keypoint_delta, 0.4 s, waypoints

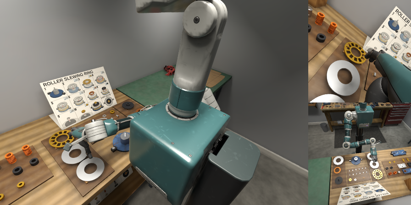R -279 637 498, -10 99 5, -76 -11 64, 96, tips 15 -34 109, 21 127 110, 4 127 111, -13 126 109, -29 119 90. Base. Camera 757, 6 57 82, 99 -11 0

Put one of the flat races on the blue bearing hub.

R502566494499500500499500500t500503503i500496503m500496503r500498502l500500500 B500500500
